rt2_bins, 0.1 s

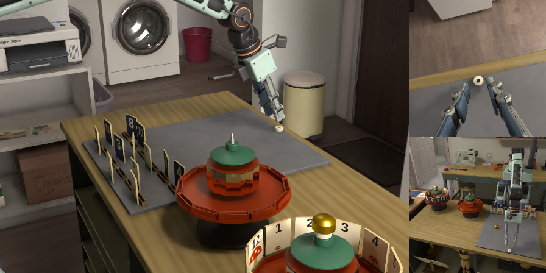R 816 47 69, 40 3 -91, 5 -100 -1, 33. Base. Camera 119 -1088 582, 37 84 -40, 91 -42 -3

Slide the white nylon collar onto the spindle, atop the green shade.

0 131 128 123 128 128 128 194 128 128 128
